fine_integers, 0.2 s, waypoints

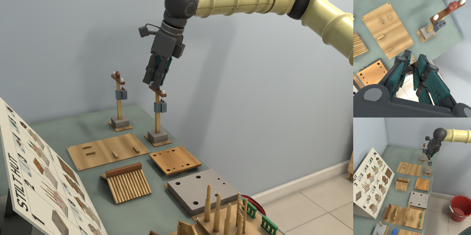R 768 -242 203, 34 -2 -94, -4 -100 1, 16. Camera 436 655 519, 25 -87 -42, -96 -29 2
76753,-24232,20286,30751,-509,5387,1646

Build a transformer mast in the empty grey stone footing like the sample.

76785,-24303,20053,30767,-514,5367,3285
